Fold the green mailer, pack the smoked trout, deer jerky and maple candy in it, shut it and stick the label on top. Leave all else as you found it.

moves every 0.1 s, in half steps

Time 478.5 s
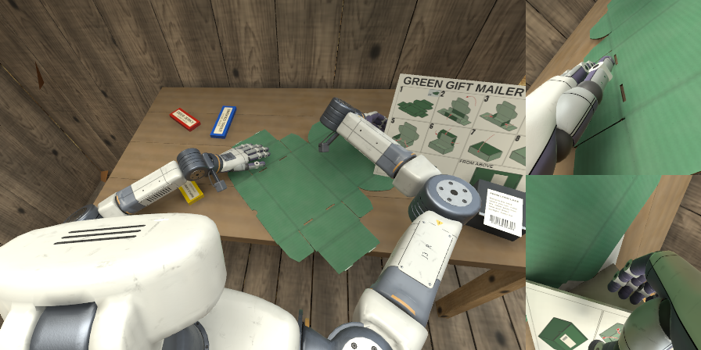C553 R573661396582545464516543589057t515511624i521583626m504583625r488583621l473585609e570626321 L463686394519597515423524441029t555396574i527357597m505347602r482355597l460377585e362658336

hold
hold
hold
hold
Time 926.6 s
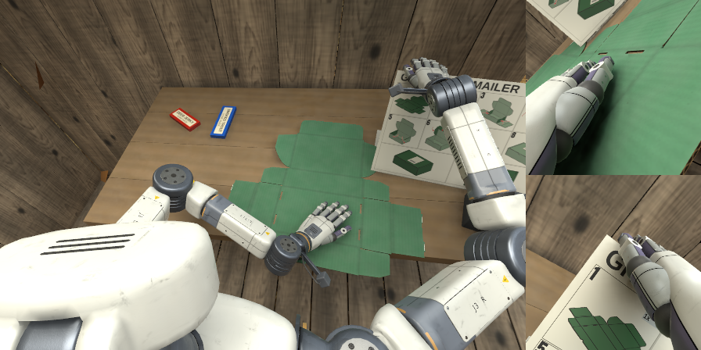C553 R588634414506591540523460589027t549606574i527643597m504653602r483644597l460623585e589628297 L522696339524594524431534436029t555396574i528357597m510347602r484356598l460377585e423641353

L465536560483514515500m495517516r498503503
L457536565483516515500m490517516
L454536570483516515500i496504504m486517517
L456536570483514515500m484518517r497503503
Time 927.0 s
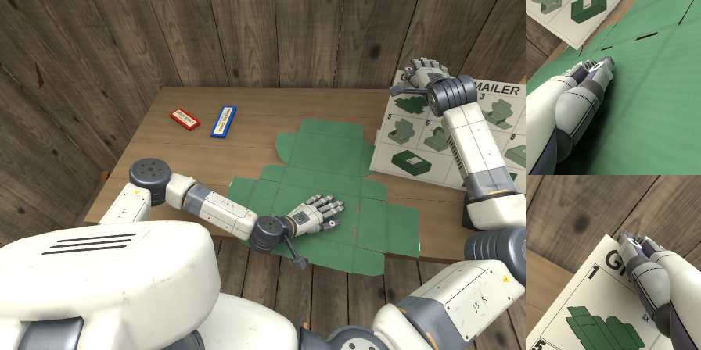C553 R588634414506591540523460589027t550606573i527643597m504653602r483644597l460623585e589628297 L515696347527594520420533449030t555396574i528356596m515346601r484355598l460377585e408637356

L462536568485512517500i495504505m484519517e459456510
L468534563486508515500m484518517e474454507
Rt503492510 L472534560486504515500i496505506m483520518r497503503e482460505
L476536553486502515500m484520518
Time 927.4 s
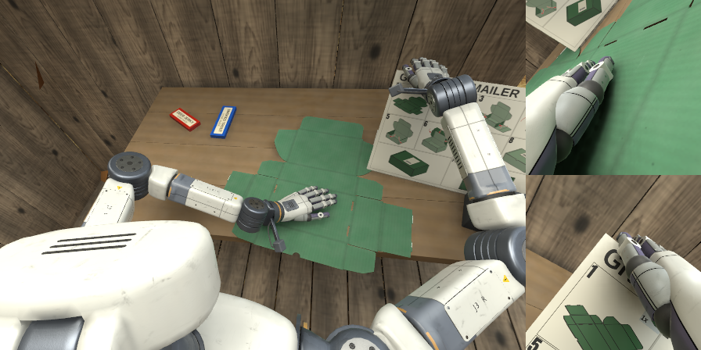C553 R588634414505591540523460589027t551606573i527643597m504653602r483644597l460623585e589628297 L510696354528595516414532460031t555396574i527355596m510345600r483355597l460377585e399631357

L481534545486500515500
L485534535m486521518r497503504
Rt502492511 Li496506507r497504504
Lm485522519r497504504
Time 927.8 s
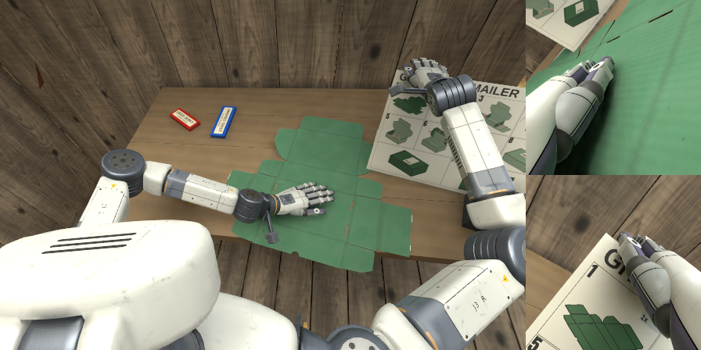C553 R588634414506591540523460589027t551606573i527643597m504653602r483644597l460623585e589628297 L508696358529595514411532466031t555396574i527355595m507345600r482355597l460377585e397629357

Rt501492511 Lm485523519
Li496505506m485523519r498503504
Li497505505r499503504
Li497505506m486524519
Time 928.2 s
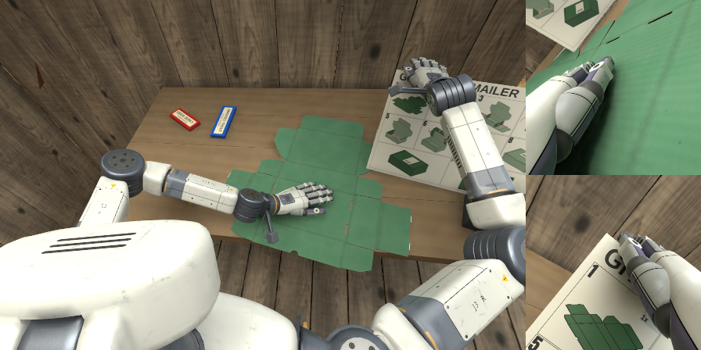C553 R587634415506591540523460589027t549606573i527643597m504653602r483644597l460623585e589628297 L508696358529595514411532466031t555396574i526355596m505345600r481355597l460377585e397629357

Lr500503503
Lr500504504
Li498506506m487524519r500503503
Li498507506m487524519r501503503
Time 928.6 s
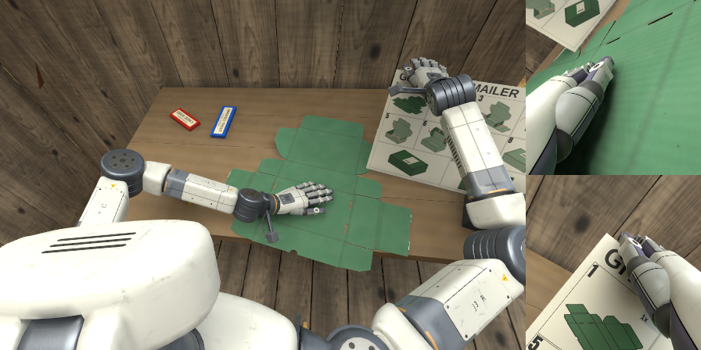C553 R587634415506591540523460589027t550606573i527643597m504653602r483644597l460623585e589628297 L508695359529595514412532466030t555396574i526356597m504346601r481355598l460377585e396629357

Li498506505
Li499507506
Li499507507m487525519r501503503
Li499508507r502503503
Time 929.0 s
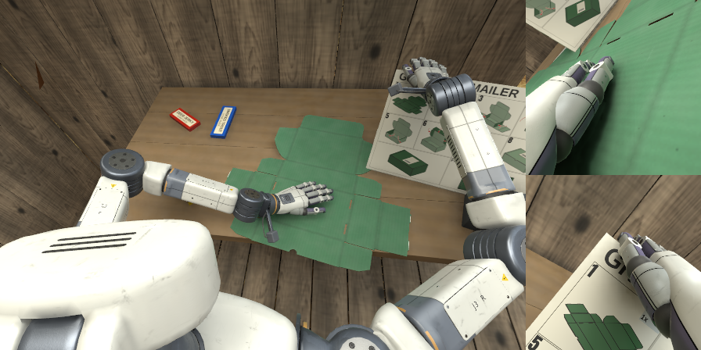C553 R587634415506592540523460589027t550606573i527643597m504653602r483644597l460623585e589628297 L508695359529595514412532466030t555396574i526357596m504346601r481356598l460377585e397629357

Rt501492511
Li499507507r502503504
L492538516
Lr502502503
Rt501492512
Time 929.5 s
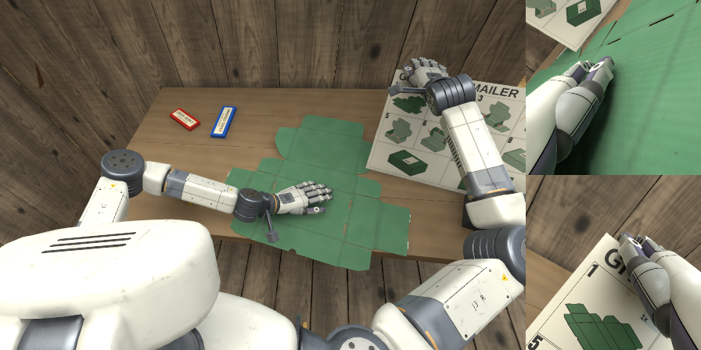C553 R587634415506592540523460589027t550606573i527643597m504653602r483644597l460623585e589628297 L508695359529595514412532465029t555396574i526357597m504347602r482356598l460377585e396629357

Li500506507m488524519
Rt501491512 Lr502501502
Rt500491512 Li500507508
Rt502491512 Li500506507r502503503
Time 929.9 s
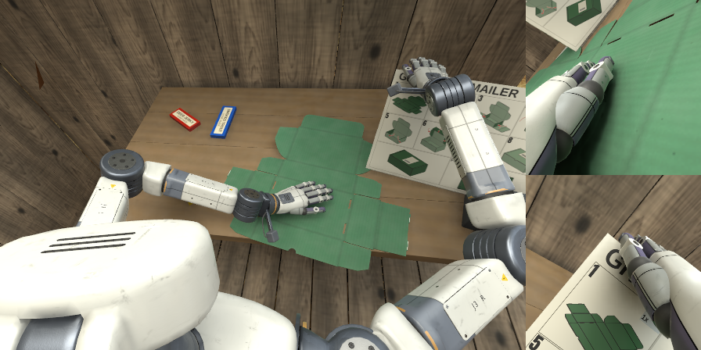C553 R587634415506591540522460589026t548607573i527643597m504653602r483644597l460623585e589628297 L508695359529595514412532465030t555396574i526357597m504346601r482355598l460377585e396629357

Rt504490512 Lr502504504
Rt504489513
Rt503489513 Lr502502501
Rt502490513 Li500506506
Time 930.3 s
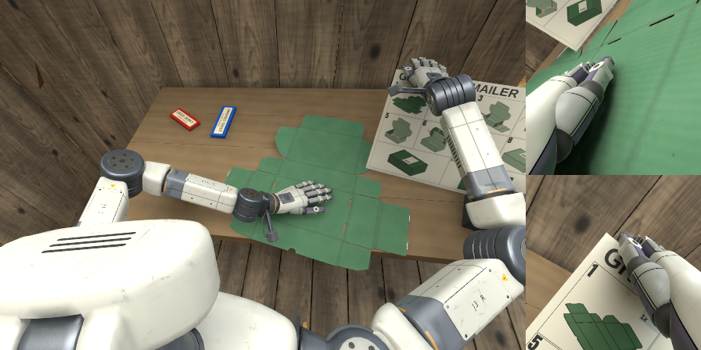C553 R587634415506591540523460589027t550606573i527643597m504653602r483644597l460623585e589628297 L508695359529595514412532465030t555396574i526357597m504346602r483356598l460377585e396629357

hold
Lm488525519r502503503
Rt502490513
hold
Rt503489513 Li501506506r501502503
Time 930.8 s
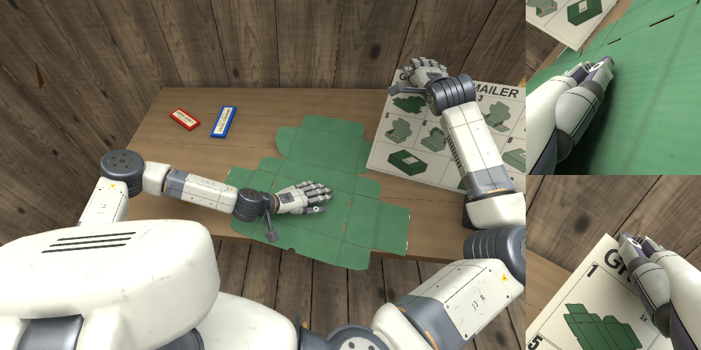C553 R587634415506591540523460589027t550606574i527643597m504653602r483644597l460623585e589628297 L508695359529595514412532465030t555396574i526357597m504347602r483356598l460377585e396629357

Rt504489513
Lr501503504
Lr500501502
Rt505488513 Li501505506
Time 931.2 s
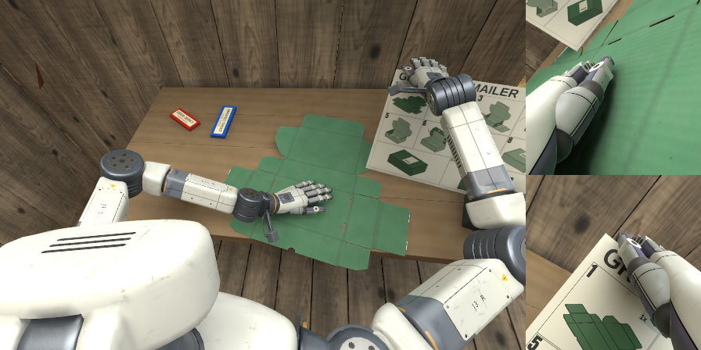C553 R587634415506591540523460589028t551606574i527643597m504653602r483644597l460623585e589628297 L508695359529595514412532465029t555396574i526357597m504347602r483355598l460377585e396629357

Lr500501501
Rt506488512 Lr500500501
Li501505505
hold
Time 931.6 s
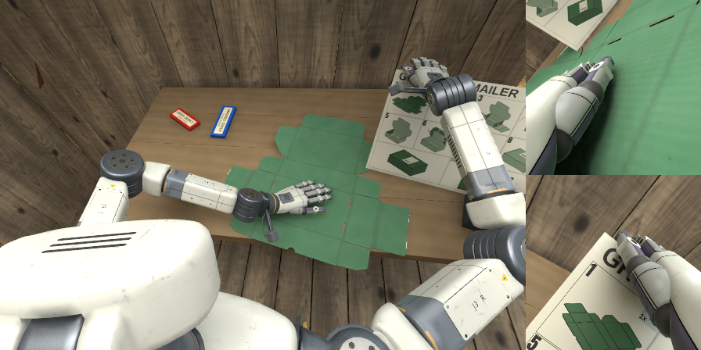C553 R588634415505592540523460589028t553605573i527643597m504653602r483644597l460623585e589628297 L508695359529595514412533465030t555396574i526357597m504347602r483355598l460377585e396629357

Rt503489513
Rt502490513 Li502505505m489525520
Lr500501501
hold
Rt504489512 Lm489525520
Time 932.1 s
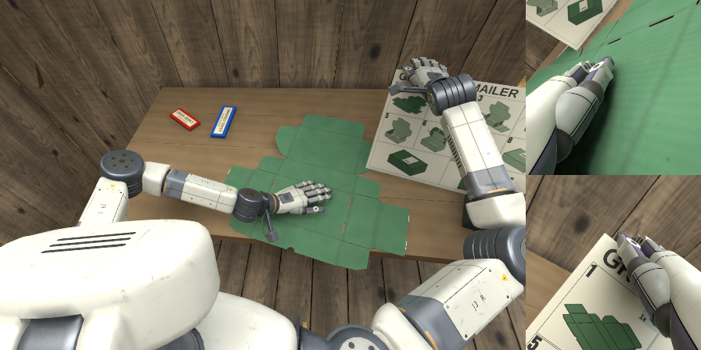C553 R587633415505591540523460589028t552605574i527643597m504653602r483644597l460623585e589628297 L508695359529595514412532464030t555396574i526356597m504346601r483355597l460377585e396629357

Li502505506r499501501
hold
Rt504490512
Rt504490511 Lm489526520r500502501
Li503505505
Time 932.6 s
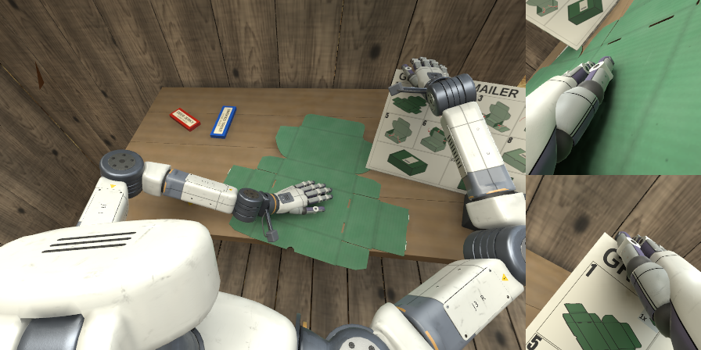C553 R588634415505591540523460589028t552605574i527643597m504653602r483644597l460623585e589628297 L508695359529595514412532464030t555396574i526356597m504346601r482355597l460377585e396629357

Rt504490512
Rt505490512 Lr500502502
Rt504490512 Lm490526520
hold
Rt504489512
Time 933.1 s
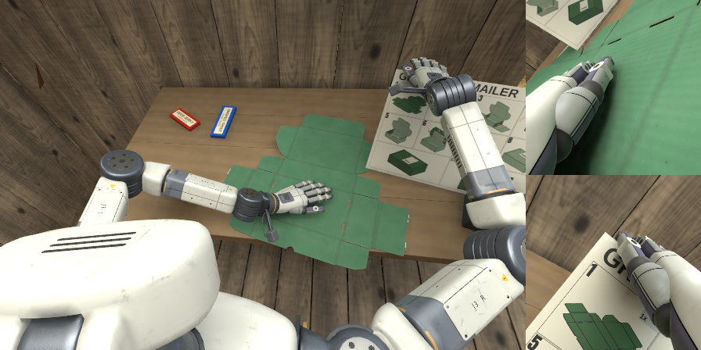C553 R588634415505591540523460589027t552606573i527643597m504653602r483644597l460623585e589628297 L508695360529595514412532464030t555396574i526357597m504346602r482356597l460377585e396629357

Rt504489513 Li503505505
Rt503490513 Lr500501502
Rt502490512
Rt503489513 Lr500502503
Lr500501502
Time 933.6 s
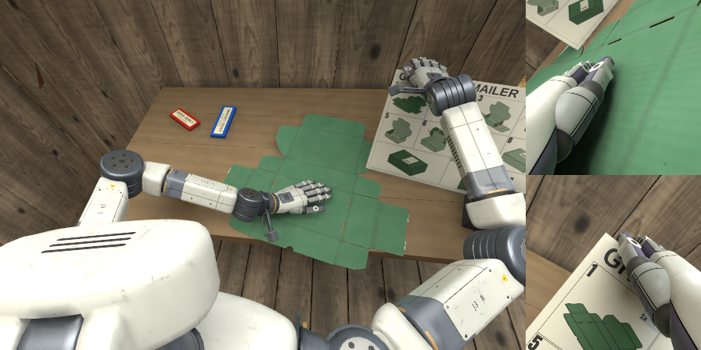C553 R588634415505591540523460589027t551606573i527643597m504653602r483644597l460623585e589628297 L508695360529595514413532464030t555396574i526357597m504346602r482355598l460377585e396629357

Rt505489513 Lr500501501
hold
Rt503490513 Lr500500501
Rt503489513
